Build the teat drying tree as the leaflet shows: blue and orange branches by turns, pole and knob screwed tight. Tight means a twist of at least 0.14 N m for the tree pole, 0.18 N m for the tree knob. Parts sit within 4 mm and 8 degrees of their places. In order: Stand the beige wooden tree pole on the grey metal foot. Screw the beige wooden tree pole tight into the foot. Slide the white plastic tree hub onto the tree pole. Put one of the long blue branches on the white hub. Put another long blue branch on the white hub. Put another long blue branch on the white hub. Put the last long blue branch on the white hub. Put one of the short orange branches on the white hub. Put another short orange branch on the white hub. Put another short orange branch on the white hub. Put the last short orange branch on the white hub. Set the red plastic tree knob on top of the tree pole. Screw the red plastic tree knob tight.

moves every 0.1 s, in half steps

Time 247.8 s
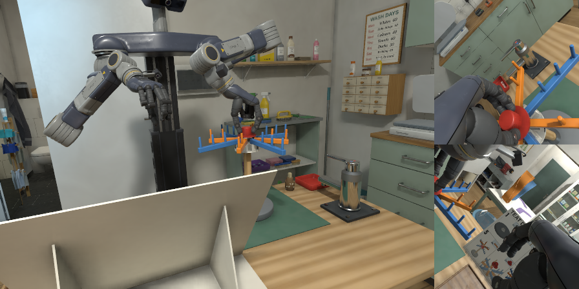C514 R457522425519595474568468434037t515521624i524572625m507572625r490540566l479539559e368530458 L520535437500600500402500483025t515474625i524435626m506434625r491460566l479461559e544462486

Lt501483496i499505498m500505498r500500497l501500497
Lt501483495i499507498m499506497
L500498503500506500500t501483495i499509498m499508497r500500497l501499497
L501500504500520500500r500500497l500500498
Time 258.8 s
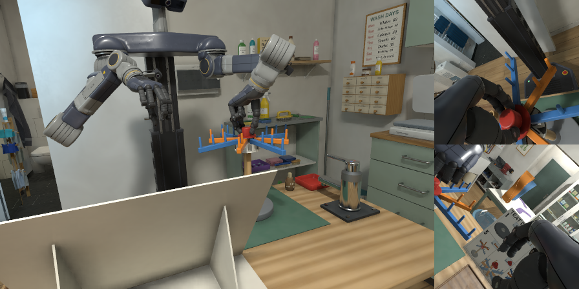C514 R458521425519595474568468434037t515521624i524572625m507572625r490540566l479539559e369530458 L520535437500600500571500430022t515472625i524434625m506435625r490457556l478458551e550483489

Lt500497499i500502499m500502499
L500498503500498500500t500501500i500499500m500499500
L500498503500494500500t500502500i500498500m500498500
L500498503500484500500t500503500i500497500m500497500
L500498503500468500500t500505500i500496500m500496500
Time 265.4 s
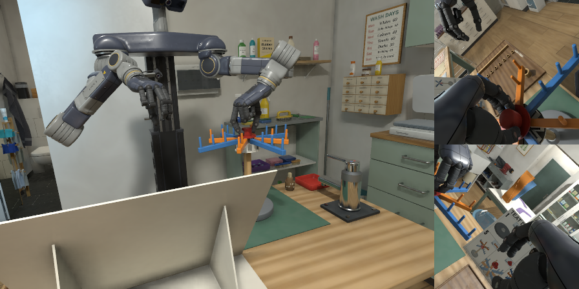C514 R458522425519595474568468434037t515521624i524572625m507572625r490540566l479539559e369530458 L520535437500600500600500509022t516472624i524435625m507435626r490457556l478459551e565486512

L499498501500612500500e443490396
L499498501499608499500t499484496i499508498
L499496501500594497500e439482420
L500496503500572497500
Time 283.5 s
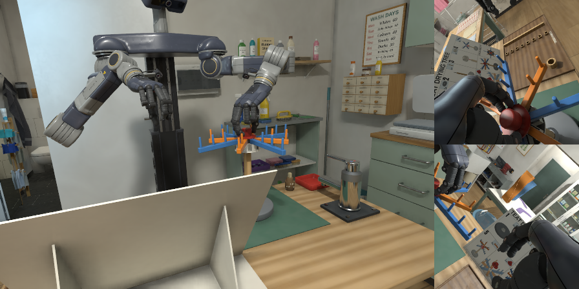C514 R458522426519595474568468434037t515521624i524572625m507572625r490540566l479539559e369531458 L520536437500600501575499567038t515480624i524427626m506426626r490460565l479461559e569481523

L499500501497422500500l500500501
L499500504500430500500
L496500504500434500500e494464497
L499500501500432500500e496494487
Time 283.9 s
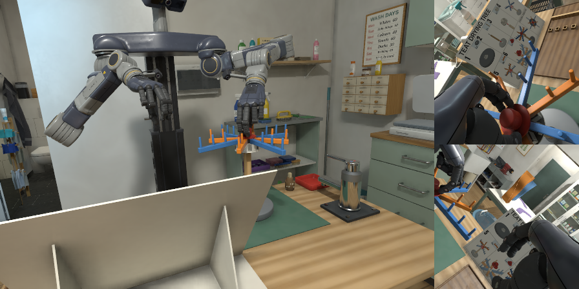C514 R458521425519595474568468434037t515521624i524572625m507572625r490540566l479539559e369531458 L520536437500600501529499596038t515480624i524427626m506426626r490460566l478461559e569467527

L497500500500430500500
L500498500500430500500
L500498500499422499500
L499498501500410497500e473496423
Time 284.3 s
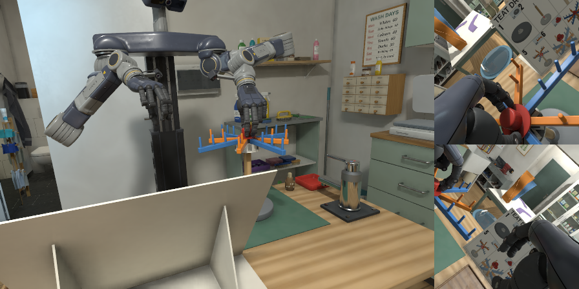C514 R458522425519595474568468434037t515521624i524572625m507572625r490540566l479539559e369531458 L520536437500600501476499597038t515480624i524427626m506426626r490460566l478461559e566465519

L499498501501400499500
L500498500500398500500e450502403
L499498501500398497500
L499498501501398499500e442518412
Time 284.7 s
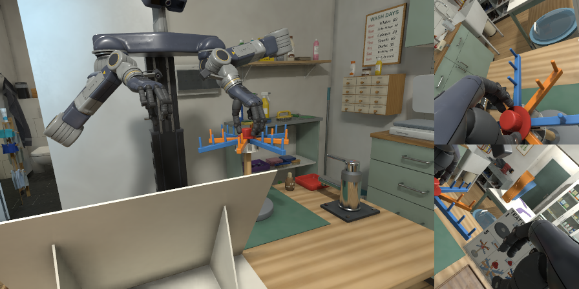C514 R458522425519595474568468434037t515521624i524572625m507572625r490540566l479539559e369531458 L521536437500600499416500554038t515480624i524427626m506426626r490460566l478461559e557466500

L497500503503406500500e443506427
L499502504503424500500e445474447
L499500504501450499500e458470466
L499496504501476499500
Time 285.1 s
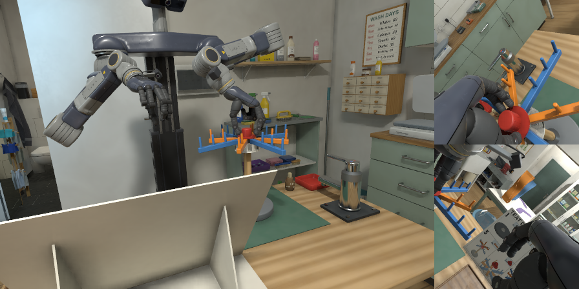C514 R457522425519595474568468434037t515521624i524572625m507572625r490540566l479539559e369531458 L520536436500600500400500501038t515480624i524427626m506426626r490460566l478461559e547463489

hold
hold
hold
hold
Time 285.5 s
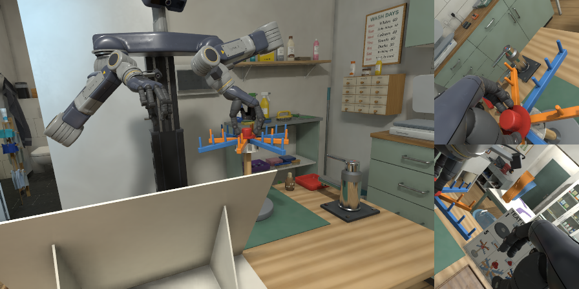C514 R458522425519595474568468434037t515521624i524572625m507572625r490540566l479539559e369531458 L520536437500600501400500498038t515480624i524427626m506426626r490460566l478461559e546463488

Lt500496500i499505500m500505500
Lt500495500i499506500m500506500
Li500506500m500506500
Lt500496500i500506499m500506499
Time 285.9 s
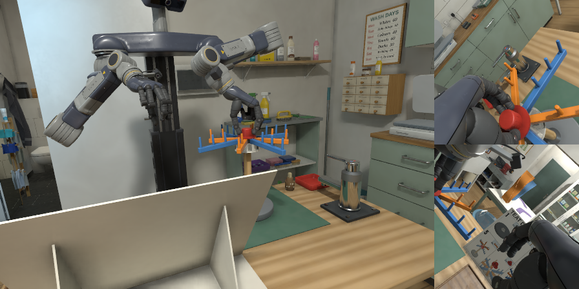C514 R457522425519595474568468434037t515521624i524572625m507572625r490540566l479539559e369531458 L520536437500600501400500498028t515475624i524433626m506433626r490460566l478461559e546463488

Lt500496500i500506499m500506499
Lt500499500i500506500m500506500
Lt500495499i500502499m500502499
Lt501483495i499507498m500506497r500500498l501500498
Lt503471490i498511495m500511494r500500497
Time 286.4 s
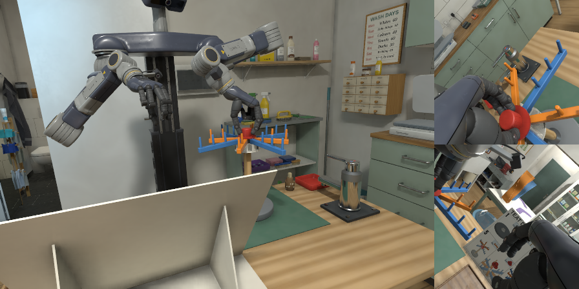C514 R458522425519595474568468434037t515521624i524572625m507572625r490540566l479539559e369531458 L520536437500600501400500498022t515473624i524436625m506436625r490460565l479461558e546463488

Lt503469489i498514495m500513494l501500497
L500498503500502500500i497515495m499515494r500500497
L501498501499514501500r500500497l501500498
L501498501499532501500l500500498
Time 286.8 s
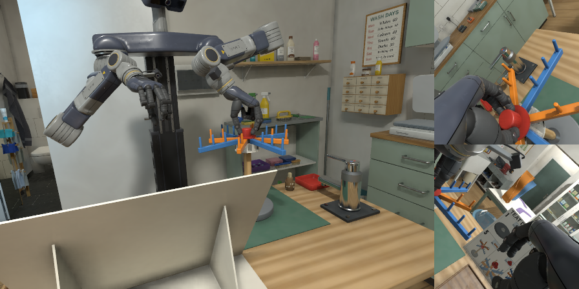C514 R457522425519595474568468434037t515521624i524572625m507572625r490540566l479539559e369531458 L520536437500600500400500506021t515472624i523436625m505437625r490460562l479461556e547463489

L501500501500562500500r500500497l500500498e526478536
L501500501500590500500
L500500503499604501500m501513494r500499497l500499498
L500500503499606501500e567514591
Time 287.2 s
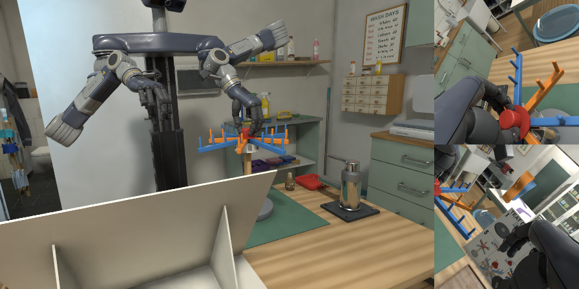C514 R457521425519595474568468434037t515521624i524572625m507572625r490540566l479539559e369531458 L520536437500600501426499567021t516473624i523436625m505437625r490460559l479460553e555459501

L500500503499604501500e568546598
L499500501499602501500t501470488r500499498l500499498
L497500503499592501500
L497500503499578501500
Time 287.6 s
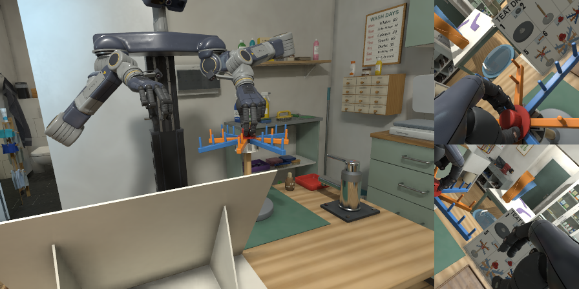C514 R458521425519595474568468434037t515521624i524572625m507572625r490540566l479539559e369531458 L520536437501600500488500599021t516472624i523436625m506437625r490459556l478459551e567466520

L499500501500572503500r499499499
L499500501500570503500
L499498501499568501500
L499498501499566501500e506540506
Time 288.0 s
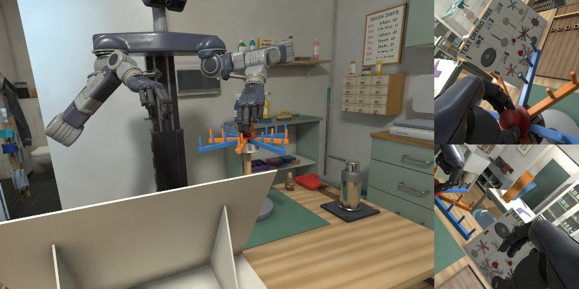C514 R458522425519595474568468434037t515521624i524572625m507572625r490540566l479539559e369531458 L520536437500600500539500592021t516472624i523436625m506437625r490458556l478459551e569471527

L499498501500572500500
L499498501500578500500e497560475
L499498501500584500500
L499498501500594500500e480544433
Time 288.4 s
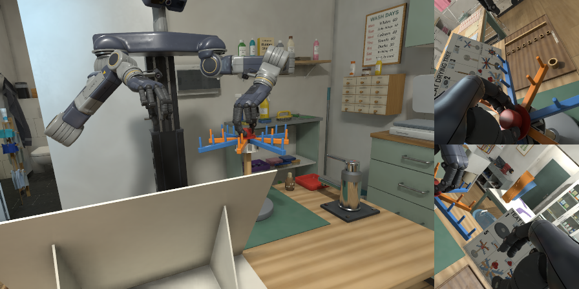C514 R458521425519595474568468434037t515521624i524572625m507572625r490540566l479539559e369530458 L520536437500600500584500554021t516472624i523436625m506436625r490458556l478459551e569483523

L499498501500604500500
L500498500500608500500e459508403
L500496500499606499500t500471489r500499500
L499496501499596499500e449488413
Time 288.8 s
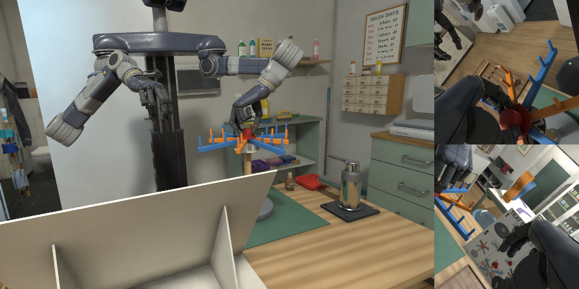C514 R458522425519595474568468434037t515521624i524572625m507572625r490540566l479539559e369530458 L520536437499600500598501479021t517472624i523435625m506437625r490458556l478459551e561486504

L499496501501582499500
L500496503500568497500
L500496503500554497500t496472489i498517494e462484453
L500496503500542497500
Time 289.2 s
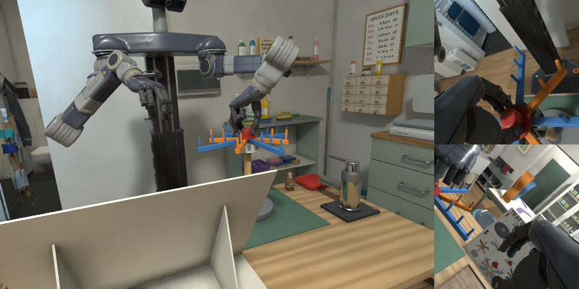C514 R457522425519595474568468434037t515521624i524572625m507572625r490540566l479539559e369531458 L520536436499600500578501438020t520471624i523435626m506437625r490457556l478459551e552484492

L503496503500532497500
Lt493472489
hold
hold
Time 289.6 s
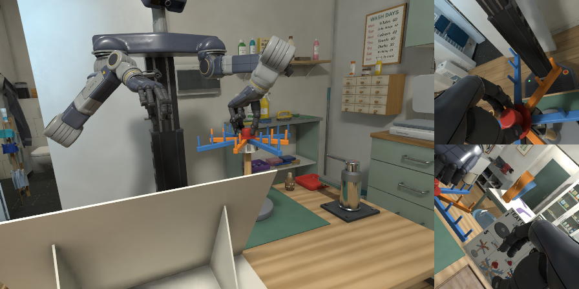C514 R457521425519595474568468434037t515521624i524572625m507572625r490540566l479539559e369531458 L520536436499600500572500430020t520471624i523435626m506437625r490457556l478459551e550483489

L503496503501498499500t496481493i499512496m500509496
L503498503501492499500t498494499i500504499m500503499
L501498504499478499500t500501500i500499500m500499500
L501496504499460499500t500503500i500498500m500498500
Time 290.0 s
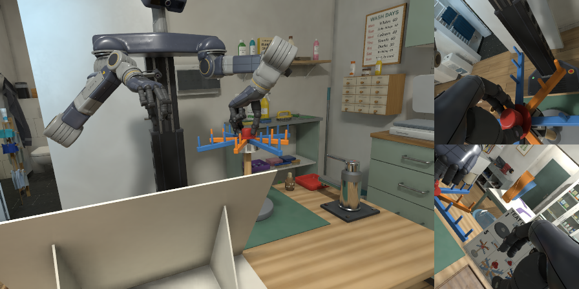C514 R457522425519595474568468434037t515521624i524572625m507572625r490540566l479539559e369531458 L520536436500600500580500440024t520473624i524433626m505436625r490457556l478459551e551484491

L501498504500442500500t500503500i499497500m500497500e535504541
L500498503500436500500t500504500i499496500m500495500
L500498503500458500500t498506500i500493500m500492500r500502504l501502503
Lt496505500i501496500m501493500r500501504l501502505
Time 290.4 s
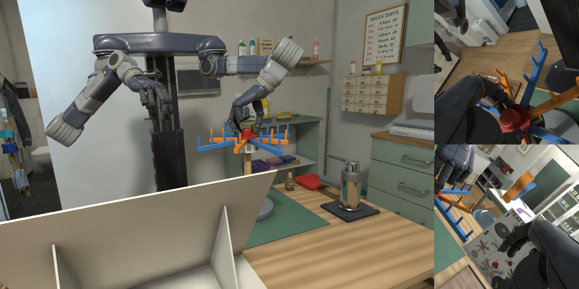C514 R458521426519595474568468434037t515521624i524572625m507572625r490540566l479539559e369531458 L521536437500600500596500471036t519478624i523427626m505428625r490459558l479460553e558485499

Lt496503500m501496500r500502507l500501504
Ll500500502
Lt498495500i500505500m500505500r500501505l500500504
Li500506500
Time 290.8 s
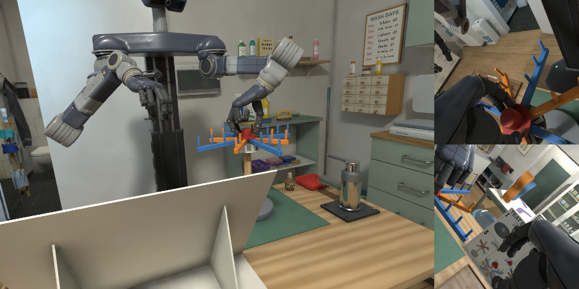C514 R458522425519595474568468434037t515521624i524572625m507572625r490540566l479539559e369531458 L520536436500600500596500471034t515478624i524429626m506428626r490460565l478461557e558485500

Li500506500m500505500r500500502
Lt500496500i500507500m500506500
Lt500497500i500507500m500505500
Lt500496500i500502499m500506499
